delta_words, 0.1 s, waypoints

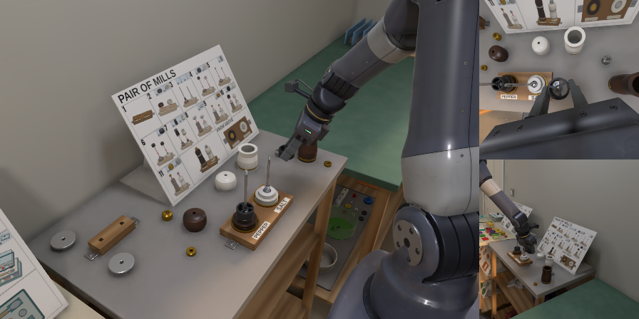R 122 525 779, -43 89 13, 29 0 96, 39. Base. Camera 648, 0 58 82, 100 -1 0

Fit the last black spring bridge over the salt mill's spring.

R left 18 up 55 near 45 ccw 13 close 39 B500500500
